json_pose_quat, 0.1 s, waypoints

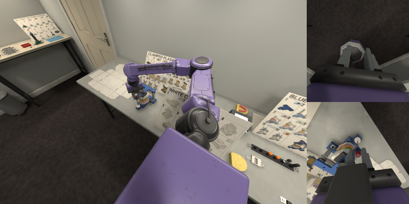R 463 -366 143, 1 1 -100, 50 86 1, 23. L 400 400 181, 0 0 -100, 72 -69 0, 39. Base. Head -54 52. Camera 94 -61 672, 37 -50 -79, -81 -59 0
{"right": {"position": [0.463, -0.366, 0.143], "rotation": [0.002, 0.260, 0.966, 0.003], "gripper": 0.023}, "left": {"position": [0.400, 0.400, 0.181], "rotation": [0.001, 0.919, 0.394, -0.002], "gripper": 0.039}, "base": [0.000, 0.000, 0.000], "head": [-0.939, 0.904]}

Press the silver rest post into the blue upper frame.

{"right": {"position": [0.462, -0.367, 0.155], "rotation": [0.002, 0.259, 0.966, -0.001]}, "left": {"position": [0.401, 0.400, 0.181], "rotation": [0.001, 0.921, 0.390, -0.002]}, "base": [0.000, 0.000, 0.001], "head": [-0.932, 0.904]}
